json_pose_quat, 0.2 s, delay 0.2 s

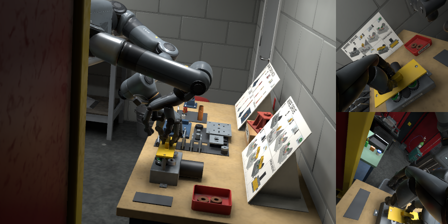R 515 -309 1056, -1 1 -100, -100 -4 1, 32, tips 16 23 124, 26 72 124, 6 71 124, -13 40 67. L 504 -157 973, 4 1 -100, -98 -19 -4, 7, tips 17 -34 123, 24 -57 125, 6 -57 124, -14 -43 56. Base. Camera 928 -1528 1534, -29 91 -30, 94 33 10
{"right": {"position": [0.515, -0.309, 1.056], "rotation": [0.000, 0.723, -0.691, -0.005], "gripper": 0.032, "thumb": [0.016, 0.023, 0.124], "index": [0.026, 0.072, 0.124], "middle": [0.006, 0.071, 0.124], "ring": [-0.013, 0.040, 0.067]}, "left": {"position": [0.504, -0.157, 0.973], "rotation": [0.016, -0.772, 0.635, -0.015], "gripper": 0.007, "thumb": [0.017, -0.034, 0.123], "index": [0.024, -0.057, 0.125], "middle": [0.006, -0.057, 0.124], "ring": [-0.014, -0.043, 0.056]}, "base": [0.000, 0.000, 0.000]}

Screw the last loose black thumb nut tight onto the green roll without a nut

{"left": {"position": [0.504, -0.157, 0.968], "rotation": [0.020, -0.772, 0.635, -0.014], "gripper": 0.000, "thumb": [0.024, -0.073, 0.103], "index": [0.022, -0.034, 0.114], "middle": [0.006, -0.039, 0.114], "ring": [-0.013, -0.043, 0.056]}}
